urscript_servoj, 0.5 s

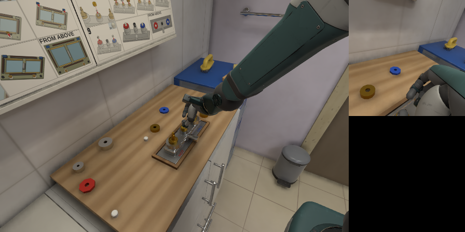R joints 29 12 133 -10 42, 512 -214 146, 42 23 -88, 47 -88 0, 12, tips 18 28 107, 17 66 108, 7 43 74. Torso joints 582. Base. Camera 268 228 553, 43 -67 -61, -85 -52 -2
servoj([0.5095, 0.2098, 2.3164, -0.1815, 0.7379])
rq_move(223)
set_thumb([0.018, 0.028, 0.107])
set_index([0.017, 0.066, 0.108])
set_middle([0.007, 0.043, 0.074])
set_torso([0.582])
set_base([0.000, 0.000, 0.0000])

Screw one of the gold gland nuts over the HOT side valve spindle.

servoj([0.5078, 0.1368, 2.2961, -0.0877, 0.7383])
rq_move(222)
set_thumb([0.017, 0.027, 0.106])
set_index([0.017, 0.067, 0.108])
set_middle([0.007, 0.043, 0.073])
set_base([0.000, 0.000, -0.0002])
